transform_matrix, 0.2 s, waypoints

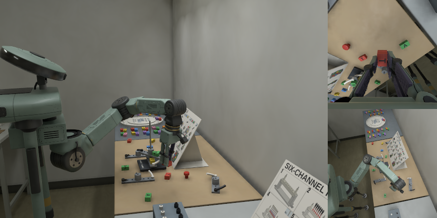R 630 -136 1003, -9 19 -98, -90 -43 0, 23. Base. Camera 183 -1259 1478, 36 91 -20, 93 -37 -2
matrix: 0.423 -0.902 -0.093 0.630 -0.881 -0.433 0.193 -0.136 -0.215 0.000 -0.977 1.003; gripper: 0.023
base: 0.000 0.000 0.000

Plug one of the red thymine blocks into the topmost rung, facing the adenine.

matrix: 0.423 -0.902 -0.092 0.629 -0.881 -0.433 0.192 -0.136 -0.213 0.000 -0.977 1.003; gripper: 0.000
base: -0.018 0.033 0.000
